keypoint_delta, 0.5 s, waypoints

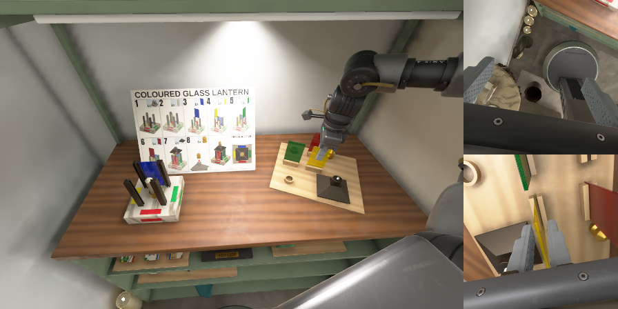R 308 448 469, 0 100 5, 34 -5 94, 17. L -343 132 49, -12 98 12, 97 9 24, 110. Base. Head -21 44. Camera 539, 0 69 72, 100 0 0

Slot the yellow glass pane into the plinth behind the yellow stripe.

R501532506499499488500502488 L500500500 B500500500 E501500
